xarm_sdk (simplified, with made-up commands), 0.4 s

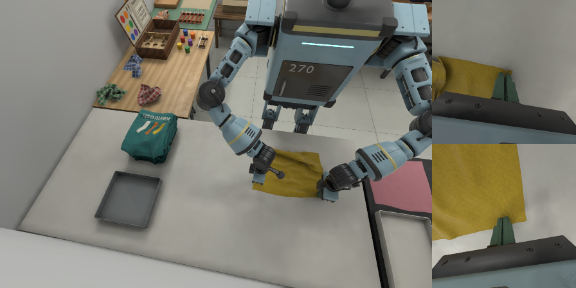R 451 -152 814, 4 0 -100, 100 -8 4, 1. L 471 128 814, 1 -1 -100, 100 -7 1, 3. Base. Camera 837 -239 1741, -50 -13 -86, -19 98 -3
right.set_servo_cartesian([450.5, -152.5, 813.8, 177.7, 0.0, 85.5])
right.set_gripper_position(7)
left.set_servo_cartesian([470.8, 127.7, 813.7, 179.6, 0.7, 85.8])
left.set_gripper_position(23)
base.move(0.0, 0.0, 0.0)

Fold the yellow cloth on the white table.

right.set_servo_cartesian([449.4, -153.0, 819.5, 177.8, 0.1, 85.4])
right.set_gripper_position(124)
left.set_servo_cartesian([469.6, 128.4, 809.6, 179.9, 0.6, 85.9])
left.set_gripper_position(44)
base.move(-0.1, 0.1, 0.0)
